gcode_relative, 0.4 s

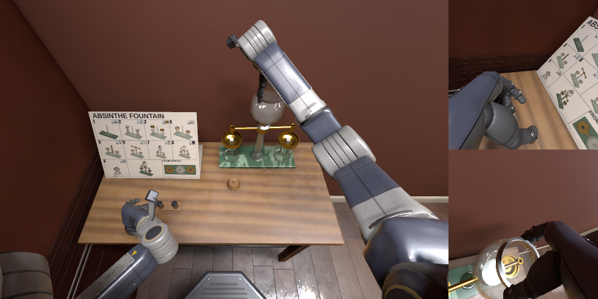R 661 -146 392, -1 -4 -100, 72 -69 2, 83, tips 16 0 126, 24 98 126, 7 99 127, -10 43 56, -22 42 51. L 373 263 175, 70 0 -71, 0 -100 0, 26, tips 15 -18 124, 15 -75 126, 6 -44 74, -10 -40 66, -22 -39 60. Base. Head 0 54. Camera 109 1 834, 59 0 -81, 0 -100 0

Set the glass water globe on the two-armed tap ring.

T1 G91 G1 X2.1 Y-0.7 Z0.2 A0.1 B-1.5 C-32.7 S68.8
T2 G91 G1 X0.0 Y0.0 Z0.0 A0.0 B0.0 C0.0 S25.8
